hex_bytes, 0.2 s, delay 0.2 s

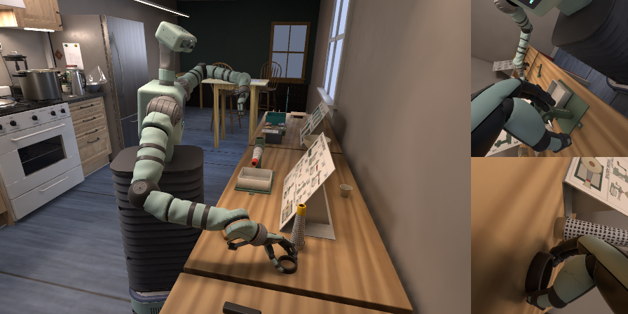R 165 583 609, 53 70 -48, 67 0 74, 52, tips 13 10 105, 19 75 105, 5 73 105. L 53 326 1439, 23 97 -6, 28 0 96, 45, tips 13 -10 104, 20 -68 106, 6 -68 105. Base. Camera 598, 1 37 93, 100 -2 0

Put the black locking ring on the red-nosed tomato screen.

76A7FF76E7F580F7F79087E773A85B80786D81A8078738247FD7FD80080080080070C800800800800800800800800800800800800
